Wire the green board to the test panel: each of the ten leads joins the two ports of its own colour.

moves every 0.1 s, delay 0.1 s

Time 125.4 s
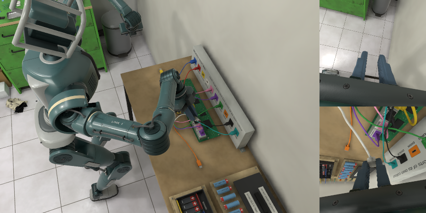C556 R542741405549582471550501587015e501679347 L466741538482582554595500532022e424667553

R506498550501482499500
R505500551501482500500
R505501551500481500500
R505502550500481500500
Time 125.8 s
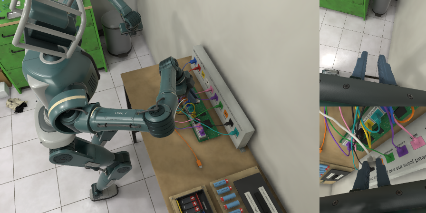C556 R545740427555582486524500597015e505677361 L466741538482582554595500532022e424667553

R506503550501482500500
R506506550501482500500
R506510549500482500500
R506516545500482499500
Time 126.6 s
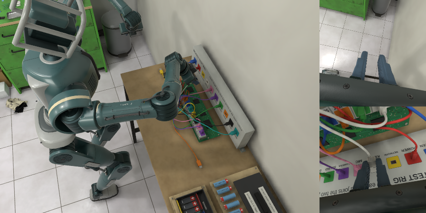C556 R552754461554582516472500596015e509687381 L466741538482582554595500532022e423667553

R509507503
hold
hold
hold
R506500500500499500500
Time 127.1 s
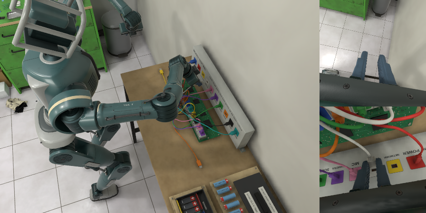C556 R555757462554582518468500595015e510690382 L466741538482582554595500532022e423667553

R511499500500499501500
R510500501
R507500502
R507500502
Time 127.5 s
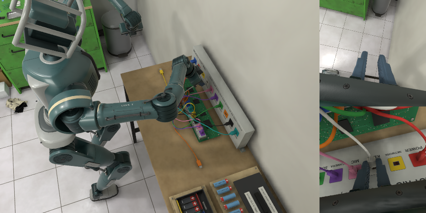C556 R558756462553583519468499595015e510690382 L466741538482582554595500532022e423667553

R507500502
R508500503
R510500504
R513500504
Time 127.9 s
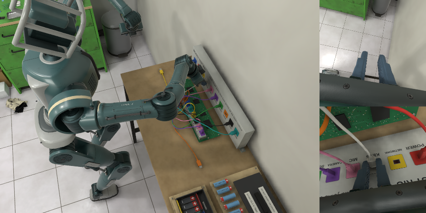C556 R561757463552583519467499595015e510691384 L466740538482582554595500532022e423667553

R515500504
R512500503
R511500503
R507500501
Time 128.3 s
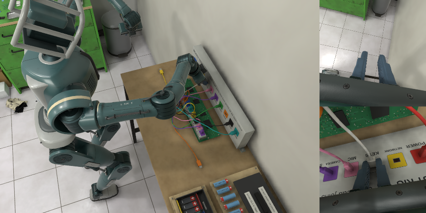C556 R562756464551584518468500595015e509692386 L466740537482582555595500532022e423667553

R503500500
R500500499
R499500499e500496499
R498500499
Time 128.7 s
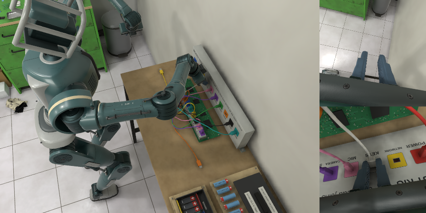C556 R562757464553583518468500595015e510691385 L466741538482582554595500532022e424667553

hold
hold
R500500500500500500500
hold
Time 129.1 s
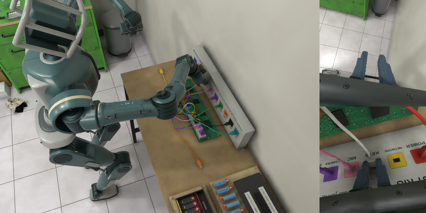C556 R562757464553582519468499595015e510690385 L466741538482582554595500532022e424667553

hold
hold
R499500499500500500510
hold
hold
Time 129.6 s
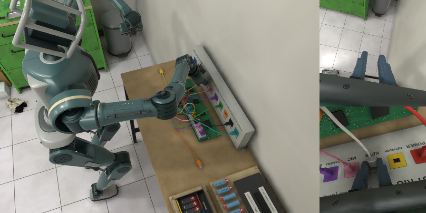C556 R562757464553582519468499595022e510690385 L466741538482582554595500532022e424667553

hold
R499496499 L502501499
R495487495500502501500 L505502496
R491480488500505501497 L508503492
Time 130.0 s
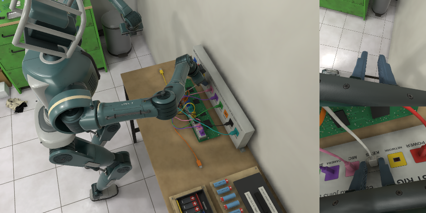C556 R561755463553583519468499595025e510690384 L467741537482582554595500532022e424667553

R489476479499511500500 L511504489500501500500
R489477471499516500500 L513504488
R490481465500517500500 L515505487
R491486460500518500500 L517506485
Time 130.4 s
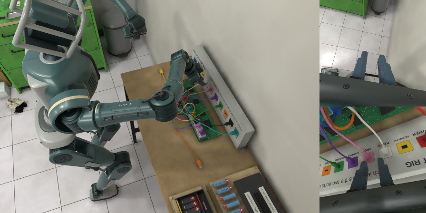C556 R557745453556583508486500599022e509683378 L472743532482582555595500531022e430667549

R493490457500518500500 L518507483500501500500
R494493456499518500500 L519508482
R495496456499518500500 L520509482
R495498456500518500500 L520509482500501500500
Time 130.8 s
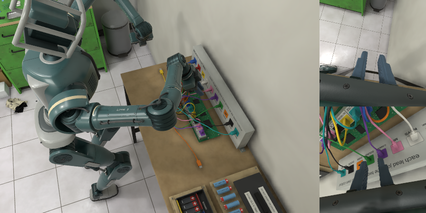C556 R553741434556582493513500599022e507679367 L480746525482582555595500531022e441669543

R496499456500518500500 L520509482
R496500455500518500500 L520509481e521504481
R497501456500518501500 L520509482499501499500
R497502456499518501500e493499479 L520510482
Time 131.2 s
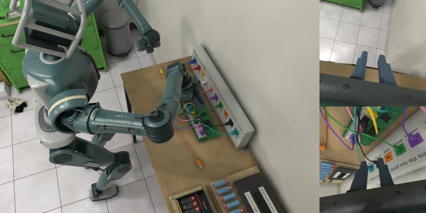C556 R551740414552582478540499592022e504678356 L489750516483582555595500530022e451671535

R497504456499518500500e492499479 L520510482500501500500
R497506456500518500500 L520511482
R497508457500518500500 L519511483500501500500
R497512458499518500500 L518512483
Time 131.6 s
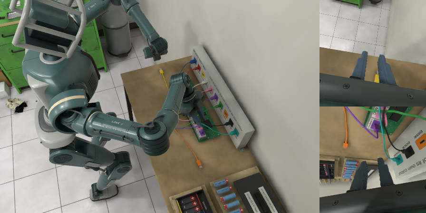C556 R549742394544583464564500577022e501679346 L498755508483582555596500529022e459675526

R497516459499518500500 L518513484
R498520461500518500500 L517513485500501499500
R498525465500518500500 L515513487
R498530471499517500500 L512513489500501500500
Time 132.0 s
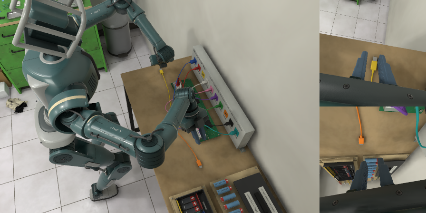C556 R548749378534582454580500560022e498684338 L505760502484582555596500528022e465681518

R498534479499516500500 L509513492
R499533486500514500500 L507513494500501500500
R499528493500511500500 L504511496
R499520498500507499500 L501508498
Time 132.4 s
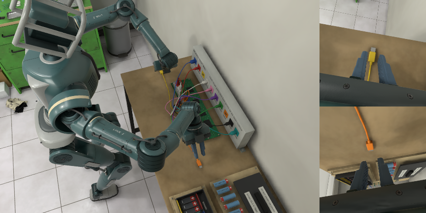C556 R547763368521582447593501538022e498690338 L509765498484582556596500527022e468686512

R500509500
L500501500
hold
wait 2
R501509497 L500509504499498500500
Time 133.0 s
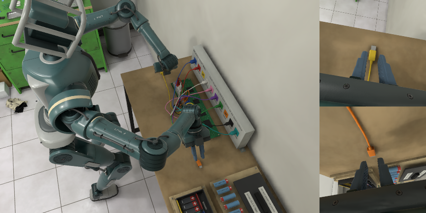C556 R547768367519582445595500532022e500693340 L509768497484582556596500527022e469688512

R503518494500501501500 L500518508499496500500
R503519495e503505505 L500519506
R501515498 L500514503500499499500
R500508500 L499507501
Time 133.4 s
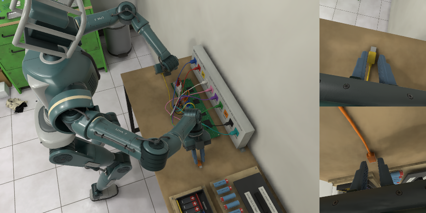C556 R548774366517582445595501531022e500695341 L509773500482582554595501530022e469692512

L500502500
hold
R500500500500500500478 L500500499500500500477
hold
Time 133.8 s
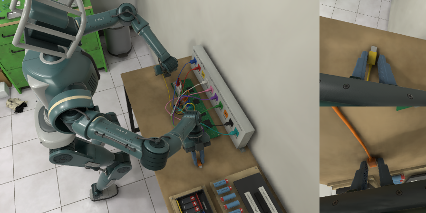C556 R548776366517582445595501531022e501695341 L509775500483582554595500530022e469693512

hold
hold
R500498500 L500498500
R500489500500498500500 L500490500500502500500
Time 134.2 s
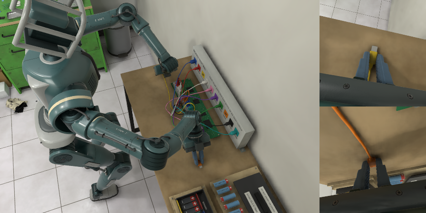C556 R548776366517582445595501531015e501695341 L509775500483582554595500530015e469693512

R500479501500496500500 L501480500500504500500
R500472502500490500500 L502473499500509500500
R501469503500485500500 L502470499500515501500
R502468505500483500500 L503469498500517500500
